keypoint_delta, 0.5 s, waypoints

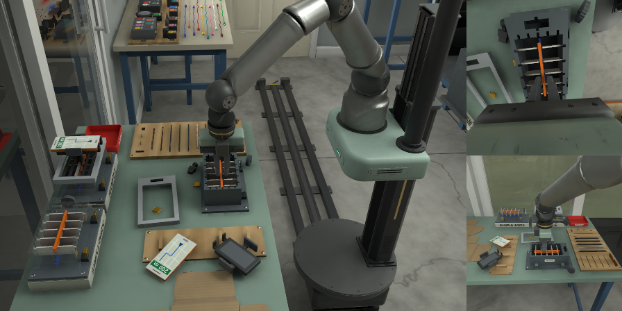R -23 750 978, 0 100 1, 100 0 6, 12. Base. Camera 1674, 1 58 81, 100 -1 0

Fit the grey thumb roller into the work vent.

R544469570491499510508500491 B500500500
